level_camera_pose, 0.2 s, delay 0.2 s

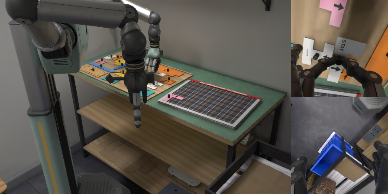R -51 534 892, 0 100 0, -1 0 100, 126, tips 0 -75 145, 23 74 147, 0 74 147, -23 74 147. L 23 786 1800, -1 100 -1, 55 1 84, 7, tips 0 12 144, 23 -78 145, 0 -13 146, -23 -84 143. Base. Camera 873, -2 48 88, 100 5 0
R487633473500600500499500600126t500500500i500500500m500500500r500500500 L506697700499600499555501584007t500500500i500500500m500500500r500500500 B500500500

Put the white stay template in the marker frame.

R487634473500600500499500600126 L521697675498600498553503585000t500481489m500532482r500495496
